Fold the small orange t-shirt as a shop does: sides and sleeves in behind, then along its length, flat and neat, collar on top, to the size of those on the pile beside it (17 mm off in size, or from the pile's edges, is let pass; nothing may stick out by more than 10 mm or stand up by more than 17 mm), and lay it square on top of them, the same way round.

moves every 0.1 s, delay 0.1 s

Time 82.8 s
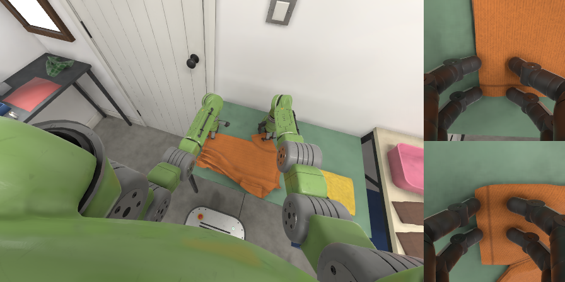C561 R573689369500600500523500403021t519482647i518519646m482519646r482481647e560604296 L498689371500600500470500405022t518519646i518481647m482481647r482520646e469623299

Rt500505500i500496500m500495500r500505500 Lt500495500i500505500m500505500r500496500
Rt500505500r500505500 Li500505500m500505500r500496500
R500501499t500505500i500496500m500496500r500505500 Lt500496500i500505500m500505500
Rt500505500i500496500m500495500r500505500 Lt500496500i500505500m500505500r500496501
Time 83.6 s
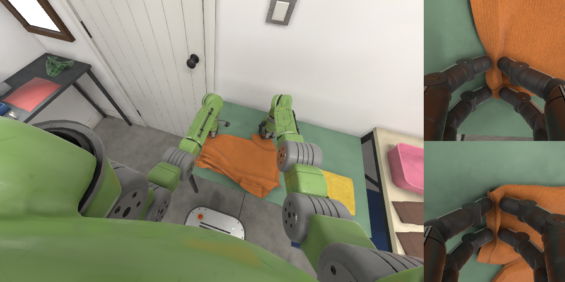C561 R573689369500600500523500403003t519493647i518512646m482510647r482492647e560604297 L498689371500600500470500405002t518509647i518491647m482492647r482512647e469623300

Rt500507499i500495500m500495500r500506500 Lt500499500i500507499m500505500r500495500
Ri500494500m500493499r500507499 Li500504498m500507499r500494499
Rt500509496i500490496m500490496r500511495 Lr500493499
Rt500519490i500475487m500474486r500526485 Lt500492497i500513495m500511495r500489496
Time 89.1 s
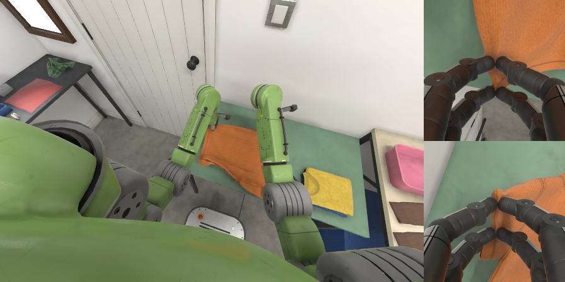C561 R569644356544587522507521403000t518496648i518511647m482509647r482494647e546607267 L499664370506597522470523407000t518508647i518493648m482494648r482509647e465624288

hold
hold
hold
hold
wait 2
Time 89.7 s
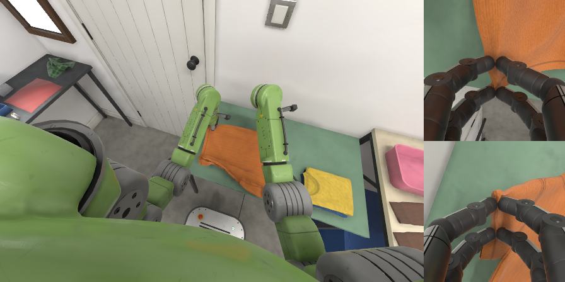C561 R569644356544587522507521403000t518496648i518511647m482509647r482494647e546607267 L499664370506597522470523407000t518508647i518492648m482494648r482509647e465624288

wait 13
R499489496503501498500 L500489498503500499500
R498479492506502497500 L500480498505500498500
R497474490507503497500 L499476497505500498500
R497474490507503497500 L499475497505500498500
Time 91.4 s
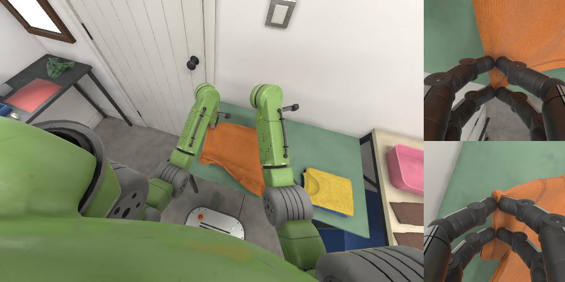C561 R568637354547584527505528404000t518496648i518511647m482509647r482494647e545607263 L499657370509596527471529409000t518508647i518492648m482494648r482509647e464624286

R497474492507502496500e497502493 L499475497506500498500
R498475493507502496500e497504494 L500476498506500498500e498496495
R498475494507501497500e498505495 L500476498506500499500e498495496
R499474494507500497500e498503495 L499476498506500498500e498496496
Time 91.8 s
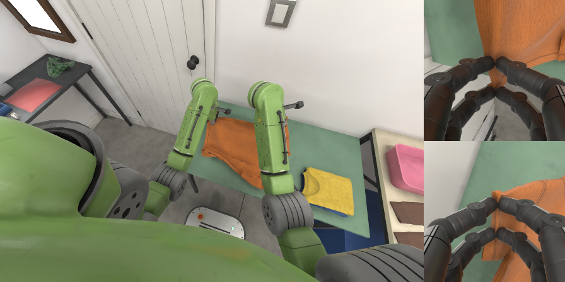C561 R567625351552578535505538408000t518496648i518511647m482509647r482494647e544608260 L499646369511593536472538412000t518508647i518492648m482495647r482509647e464622283

R499475493507499497500e499503493 L499476497507500498500e498498494
R498474493508499498500e499503493 L499475497507500498500
R498475493507498498500 L500475497507500498500
R499475493507498497500 L500475497507500498500
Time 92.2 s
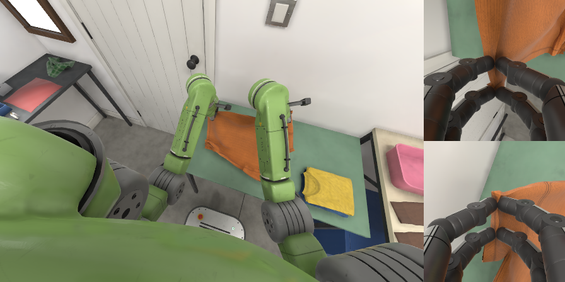C561 R566613349554572544508548413000t518496648i518511647m482509647r482494647e544608257 L498634369514588545473547416000t518508647i518492648m482495647r482509647e463621281

R499475494508498497500 L500475497508500498500
R499476495507498498500 L499476497508500497500
R499476495507498498500 L499476498507500497500
R499476495507498498500 L499476498507500498500
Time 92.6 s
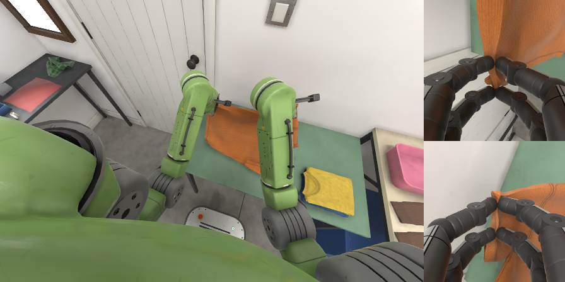C561 R566602347555564554513557419000t518496648i518511647m482509647r482494647e544608254 L498623368518582555475558422000t518508647i518492648m482495647r482509647e462620279

R499477496507498498500 L500477498507500498500
R499477497507498498500 L500477498506500498500
R500478497507498498500 L500477498506500498500
R500478498506498498500 L500478498507500498500
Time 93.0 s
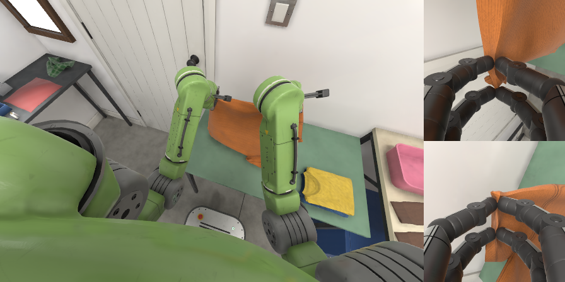C561 R566592347555556562517565426000t518496648i518511647m482508647r482494647e544608252 L498613368520575562477566428000t518508647i518492648m482495647r482509647e462619278

R500479498505497498500 L500478498506500498500
R500479498505497499500 L500479498506500498500
R500479499505498499500 L500479499506500499500
R500480499504498498500 L499481499505500499500
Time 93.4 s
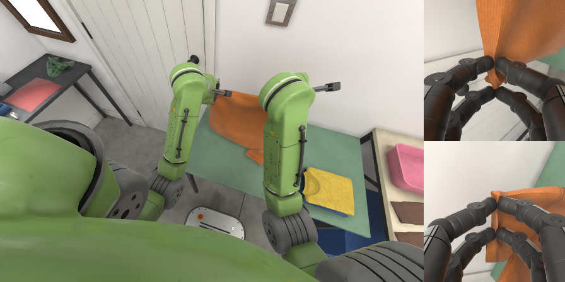C561 R566583347553551568521569431000t518496648i518511647m482508647r482494647e544607253 L498604368522569569479573435000t518508647i518492648m482495647r482509647e462618279

R500481498504497498500 L499481499505500498500
R500481498504497499500 L500482498505499498500
R500482498504498499500 L500482498505499498500
R500483498504498499500 L500482498505500499500
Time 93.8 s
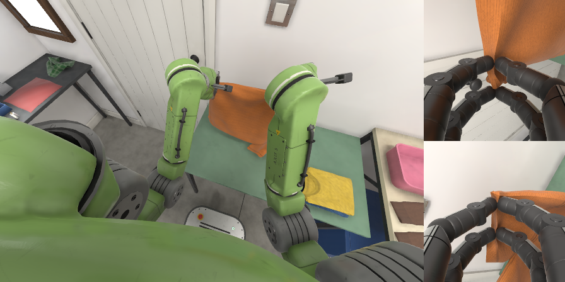C561 R566575347552546572526573436000t518496648i518511647m482508647r482494647e543606254 L498596368523563574481578440000t518507647i518492648m482495647r482509647e463617279

R500484499503498499500 L500484499505500499500
R500485499503498499500 L500485499504500499500
R500486499503498499500 L500486499504500499500
R500486498503498499500 L500487498504500499500
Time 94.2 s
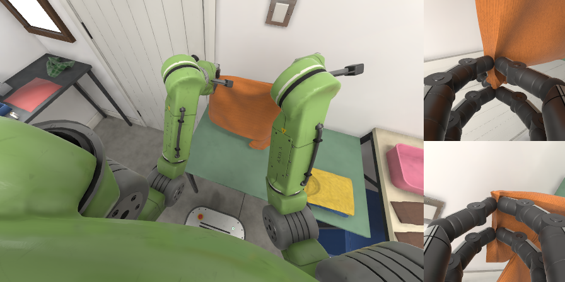C561 R566568347550542576528575440000t518496648i518511647m482508647r482494647e543605255 L498590368524558578482582445000t518507647i518492648m482495647r482509647e463617280

R500487498503499499500 L500487498503500499500
R500488498502499499500 L500488498503500499500
R500489499502499500500 L499490499503500499500
R500491499502499500500 L499491499503500499500
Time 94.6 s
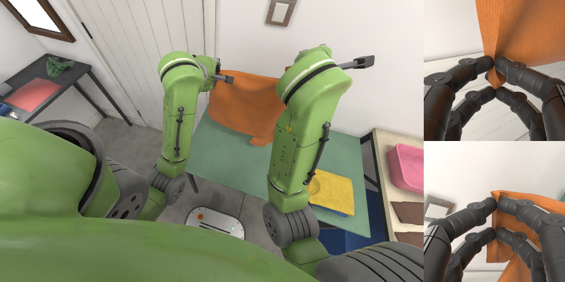C561 R566563347549539578530577443000t518496648i518511647m482508647r482494647e543603256 L498585368525554580484584448000t518507647i518492648m482495647r482509647e464616281

Re500499500 L500494499e502501505
hold
hold
hold
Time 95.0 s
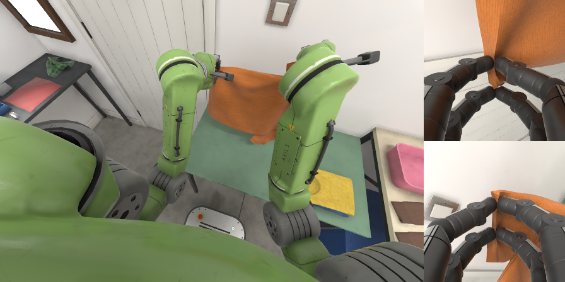C561 R566561347549538579531577444000t518496648i518511647m482508647r482494647e543602256 L498583368525553581484585450000t518507647i518492648m482495647r482509647e464616282

R500499498
hold
hold
hold
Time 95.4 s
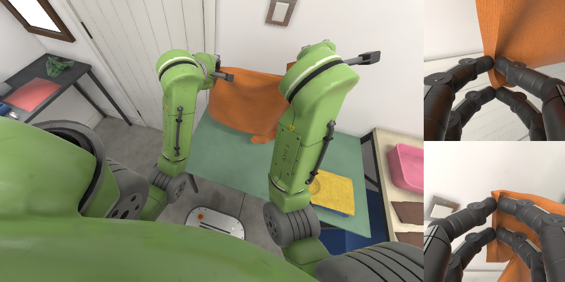C561 R566561347549538579531577444000t518496648i518511647m482508647r482494647e543602256 L498583368525553581484585450000t518507647i518492648m482495647r482508647e464616282

hold
hold
hold
hold
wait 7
